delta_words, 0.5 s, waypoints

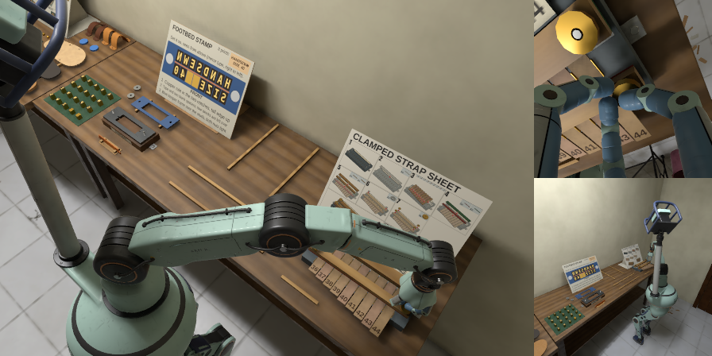R 372 1065 402, 1 100 0, -22 0 -98, 9, tips 0 -18 145, 1 4 137, -13 -9 139. Base. Camera 1954, 0 79 61, 100 0 0

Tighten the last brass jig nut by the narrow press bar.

R down 4 near 5 tipaway 0 open 49t500488501i544520511m487525508 B500500500
